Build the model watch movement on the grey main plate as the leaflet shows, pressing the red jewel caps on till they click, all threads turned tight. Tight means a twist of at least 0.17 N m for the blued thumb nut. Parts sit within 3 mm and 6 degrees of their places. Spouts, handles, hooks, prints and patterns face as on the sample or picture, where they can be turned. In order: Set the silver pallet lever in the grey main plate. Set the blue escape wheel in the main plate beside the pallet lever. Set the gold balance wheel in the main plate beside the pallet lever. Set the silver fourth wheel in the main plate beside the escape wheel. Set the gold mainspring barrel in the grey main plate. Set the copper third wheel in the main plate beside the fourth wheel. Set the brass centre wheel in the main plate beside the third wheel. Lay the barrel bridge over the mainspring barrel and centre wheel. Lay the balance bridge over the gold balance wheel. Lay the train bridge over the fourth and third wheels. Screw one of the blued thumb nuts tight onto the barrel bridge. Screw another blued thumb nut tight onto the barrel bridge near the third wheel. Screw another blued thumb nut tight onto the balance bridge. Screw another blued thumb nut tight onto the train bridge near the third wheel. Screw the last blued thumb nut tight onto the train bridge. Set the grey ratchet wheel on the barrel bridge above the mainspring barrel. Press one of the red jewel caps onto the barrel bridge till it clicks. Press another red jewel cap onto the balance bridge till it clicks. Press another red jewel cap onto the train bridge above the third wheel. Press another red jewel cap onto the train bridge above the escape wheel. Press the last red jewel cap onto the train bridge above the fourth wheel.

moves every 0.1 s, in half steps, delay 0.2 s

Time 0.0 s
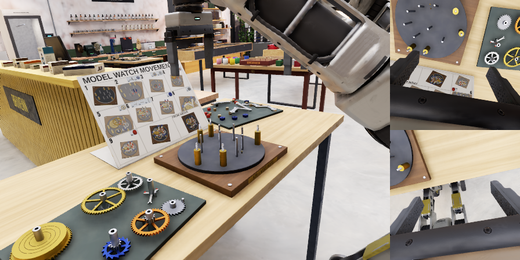C521 R575537451500600500568500573110e643495472 L496525409500600500432500427110e507482338

hold
R500494500 L500494500
R500480500e500482500 L500480500e500482500
R500464500e500464500 L500464500e500464500
R500454500e500454500 L500454500e500454500
R500452500e500454500 L500452500e501454501
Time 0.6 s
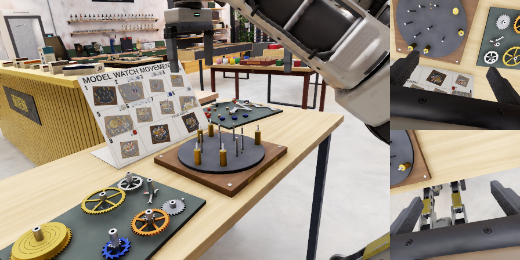C521 R575532451500600500569500573110e643491472 L496520409500600500432500427110e507478339

R500454500e500456500 L500454500e500456500
R500466500e501460501 L500466500e499460499
R500484500e501476501 L500484500e497476497
hold
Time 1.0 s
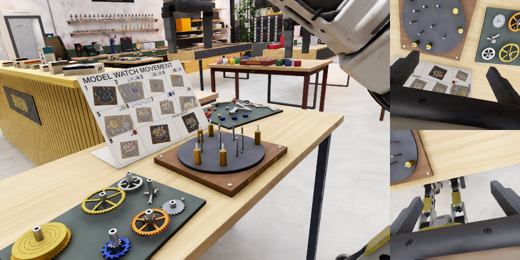C521 R575522451500600500568500573110e643481472 L496510409500600500432500427110e507469339

hold
hold
hold
R513512510 L498512487500506500460
R529530522 L494528475500510500460
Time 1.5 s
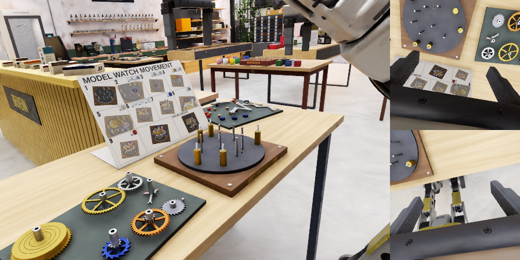C521 R575522451500600500569500573110e643480472 L496511409500600500432500427110e506468338

R545548534 L489546459500516500460
R555560541 L485558449500522500460
R559566542 L485564444500524500500
R558564544 L486560445500522500500e482528444
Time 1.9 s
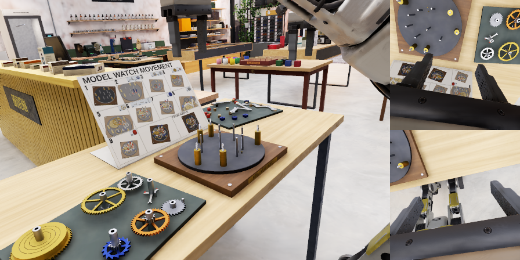C521 R584532457500600500568500573110e653489474 L494520401500600500424500436030e502472329

R546550536 L489546456500518500500e489520456
R533534523 L492532470500512500500
R517516511 L497516486
L498506496
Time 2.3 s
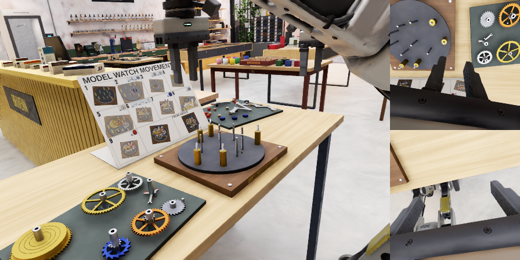C521 R593542464500600500568500573110e665498473 L492530392500600500416500446030e499477319

R500500500
hold
L497502500
L487516493500496500500
L473534485500488500500
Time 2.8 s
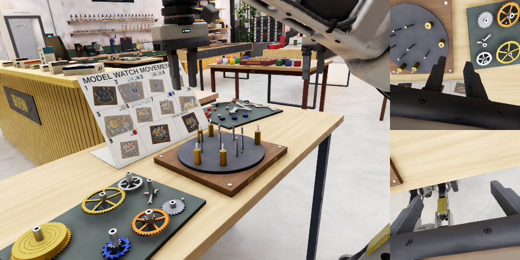C521 R595544465500600500568500573110e666498473 L491531391500600500415500447030e498478319

L458556477500480500500
L447570472500476500500
L441578469500474500500e481550479
L441578469500474500500
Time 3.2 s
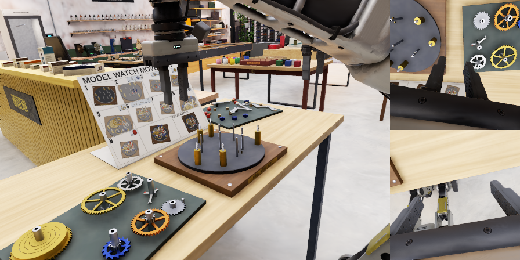C521 R595544465500600500569500573110e666498473 L481544385500600500425500434030e496484315

L447576472500470500500
L454576476500468500500
L461582480500472500500e489542495
L469584484499478501500e490544496
